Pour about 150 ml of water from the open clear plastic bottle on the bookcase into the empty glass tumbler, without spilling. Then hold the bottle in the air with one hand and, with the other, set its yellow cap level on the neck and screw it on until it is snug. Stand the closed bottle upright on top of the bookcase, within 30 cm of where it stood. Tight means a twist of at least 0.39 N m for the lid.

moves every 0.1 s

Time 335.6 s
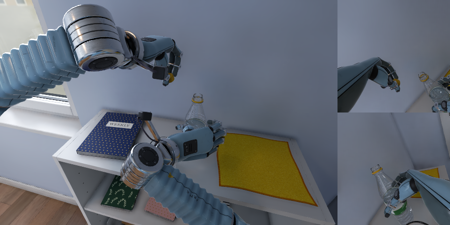C534 R521584355488540591599500514080t517541628i525636627m506638627r489639622l472641606e546598274 L501545360511595529457531415023t517429628i525391628m507388628r489395623l472392606e409543307

R500503506i500502500m500501500e502496504
Rt499499499m500501500e501498502
Ri500501500
hold
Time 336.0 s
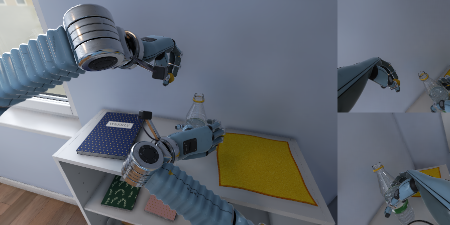C534 R521585356487540591599500514081t516540627i525638627m506638627r489639622l472641606e547597275 L501545360511595529457531415023t517429628i525391628m507388628r489395623l472392606e409543307

hold
hold
Rt500499500i500495500m500495500r500495500l500495500
R500499499t501500500
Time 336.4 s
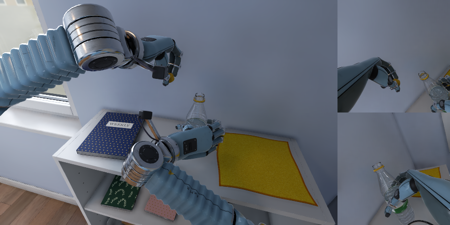C534 R521585356487540591599500514078t516540627i525635627m506636627r489636622l473638607e547597275 L501545360511595529457531415023t517429628i525391628m507388628r489395623l472392606e409543307

Rt501500500i500495500m500495500r500495500l500496500
Rt500501500i500495500m500495500r500495500l500496500
Ri500495500m500495500r500495500l500496500
Ri500495500m500495500r500495500l500496499
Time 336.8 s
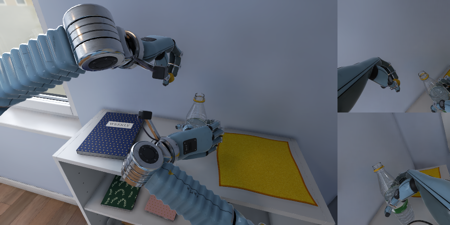C534 R521584356487540591599500514071t516541627i525629627m506629627r489630622l473633607e547597275 L501545360511595529457531415023t517429628i525391628m507388628r489395623l472392606e409543307

Ri500495500m500495500r500495500l500496499
R501500499i500495500m500499500r500495500l500496500
Ri501500500r500494500l500494500
Rt500507501i500497500m500498500r500499500
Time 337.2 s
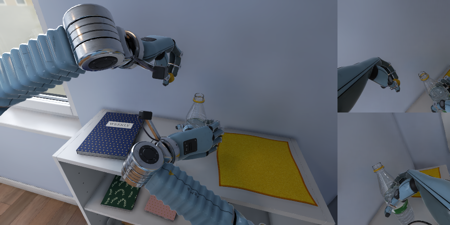C534 R521584356487540591599500514069t516541627i525626627m506628627r489626622l473628606e547597275 L501545360511595529457531415023t517429628i525391628m507388628r489395623l472392606e409543307

Rt500514501i499492500m500495499r500498500
Rt500520501i499488499m500493499r500497500
Rt500517501i499488500
Rt500517500i499485499m500490499r500496500l500497500
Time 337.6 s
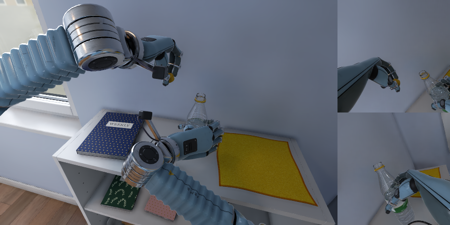C534 R521584356487540591599500514061t516549629i525625627m506627627r489626622l473625606e547597275 L501545360511595529457531415023t517429628i525391628m507388628r489395623l472392606e409543307

R500499500
R500496499i499485499r500495500
R500491498e503493506
R499483497500498500500
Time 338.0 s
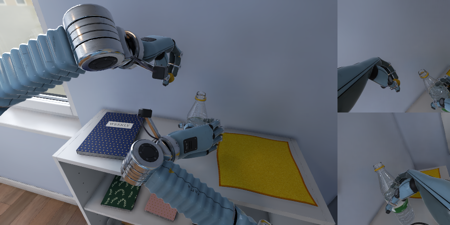C534 R521582355487540590599500515060t516549629i525625627m506626627r489626622l473622606e547596276 L501545360511595529457531415023t517429628i525391628m507388628r489395623l472392606e409543307

R499479497500496499500
R501480498500492498500
R501484500501487498500
R501490502501481497500
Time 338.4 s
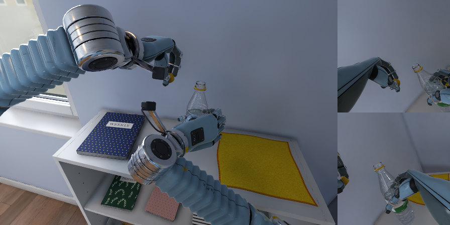C534 R520575355477541588596498527060t516549629i525624627m506626627r489626622l473622606e552594277 L501545360511595529457531415023t517429628i525391628m507388628r489395623l472392606e409543307

R502494503501476495500
R502496503501474494500
R501497503501474494500e549498486
R500497504501474495500
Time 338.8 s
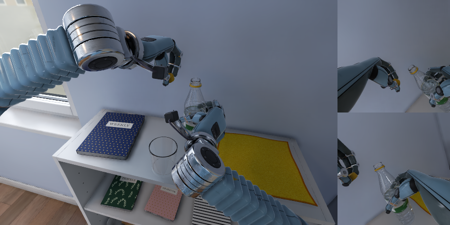C534 R519573356445544571575489565060t516549629i525624627m506626627r489625622l473622606e571595271 L501545360511595529457531415023t517429628i525391628m507388628r489395623l472392606e409543307

R501497505501473495500e550486484
R501496505502473495500e550479484
R501495504502474495500e547474486
R500496505501475495500e541469490
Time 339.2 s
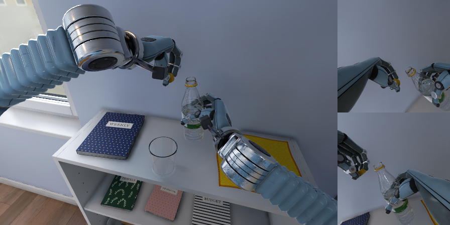C534 R517573357425548545542483589060t516549629i525624627m506626627r489625622l473622606e592587265 L501545360511595529457531415023t517429628i525391628m507388628r489395623l472392606e409543307

R500496506500476495500
R500496505501477495500
R501496504501480496500
R502496504501486497500
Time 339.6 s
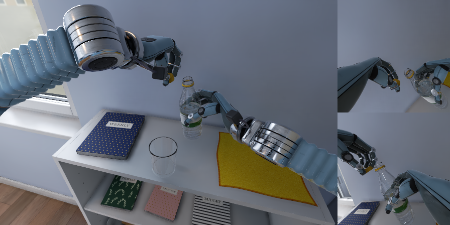C534 R517572358418553519510480597060t516549629i525624627m506626627r489625622l473622606e605571263 L501545360511595529457531415023t517429628i525391628m507388628r489395623l472392606e409543307

R502496503500491498500
R501497501500496499500
Lt500488496
hold
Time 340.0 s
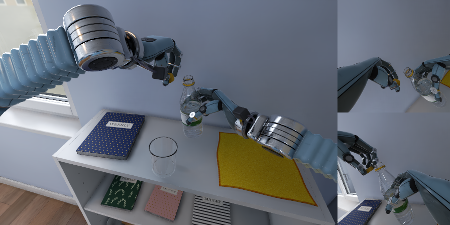C534 R517572359417554515504480598060t516549629i525624627m506626627r489625622l473622606e608565264 L501545360511595529457531415023t516428628i525391628m507387628r489395623l472392606e409543307

R500499500
hold
R500499500502500498500
R501499499505500496500
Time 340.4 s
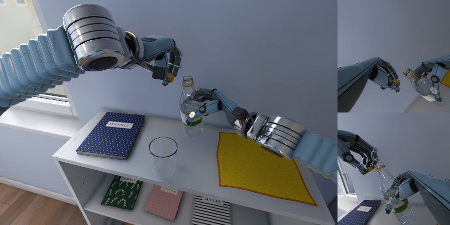C534 R517572359419556516504478597060t516549629i525624627m506626627r489625622l473622606e608565264 L501545360511595529457531415023t515428628i525391628m507387628r489395623l472392606e409543307

R501499499508500494500
R500499499511500491500
R500499499513500488500
R500502498514500487500
